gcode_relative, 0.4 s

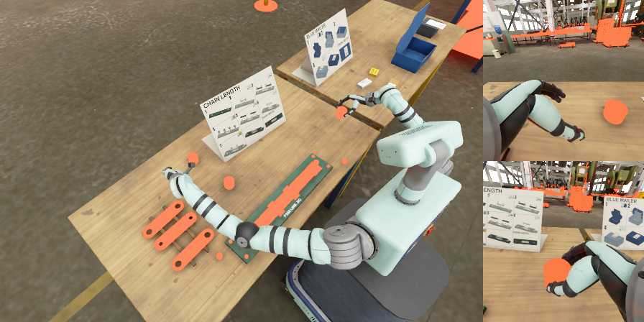R 500 -331 1011, 17 62 -76, 97 -26 0, 39, tips 13 11 104, 18 64 105, 3 62 106. L 731 435 938, 37 -53 -77, -82 -57 0, 67, tips 13 0 105, 18 -79 106, 3 -79 106. Base. Camera 56 629 1916, 46 -37 -81, -62 -78 0

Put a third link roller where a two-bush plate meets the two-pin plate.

T1 G91 G1 X-0.4 Y0.8 Z0.5 A0.0 B0.0 C0.0 S24.7
T2 G91 G1 X-0.2 Y1.0 Z-0.3 A0.0 B0.0 C0.0 S66.7
M100 (base) -0.4 25.3 -6.6
